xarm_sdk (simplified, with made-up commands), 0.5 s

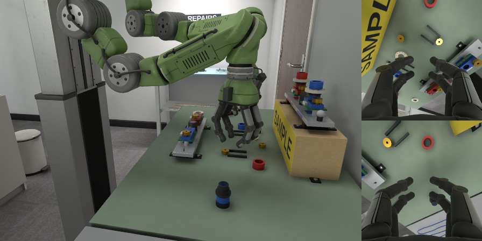R 490 -229 118, -1 -1 -100, 83 -55 0, 33, tips 18 -25 147, 18 25 147, -18 24 146, -18 -24 146. L 499 -31 139, -6 10 -99, -83 -56 0, 33, tips 18 24 147, 18 -25 147, -18 -24 147, -18 24 146. Base. Camera 485 -825 366, -21 92 -33, 98 22 -2
right.set_servo_cartesian([490.1, -228.7, 118.2, 180.0, 0.9, 56.4])
right.set_gripper_position(224)
right.move_thumb(18.3, -24.7, 146.9)
right.move_index(18.4, 24.5, 146.5)
right.move_middle(-18.4, 24.1, 146.5)
right.move_ring(-18.4, -24.3, 146.3)
left.set_servo_cartesian([498.5, -31.2, 138.6, -179.8, 6.9, -56.2])
left.set_gripper_position(221)
left.move_thumb(18.2, 24.1, 146.7)
left.move_index(18.4, -24.8, 147.0)
left.move_middle(-18.4, -24.3, 146.8)
left.move_ring(-18.4, 23.6, 146.1)
base.move(0.0, 0.0, 0.0)

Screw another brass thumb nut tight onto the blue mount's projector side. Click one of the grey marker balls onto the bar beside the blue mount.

right.set_servo_cartesian([489.9, -228.5, 118.2, 179.9, 1.0, 56.4])
right.set_gripper_position(226)
right.move_thumb(18.3, -24.5, 146.5)
right.move_index(18.4, 24.6, 146.5)
right.move_middle(-18.4, 24.3, 146.4)
right.move_ring(-18.4, -24.4, 146.2)
left.set_servo_cartesian([498.6, -31.4, 138.5, -179.8, 6.8, -56.3])
left.set_gripper_position(218)
left.move_thumb(18.2, 24.3, 146.3)
left.move_index(18.4, -24.7, 147.0)
left.move_middle(-18.4, -24.0, 146.5)
left.move_ring(-18.4, 23.9, 146.1)
base.move(70.4, -43.7, -0.1)
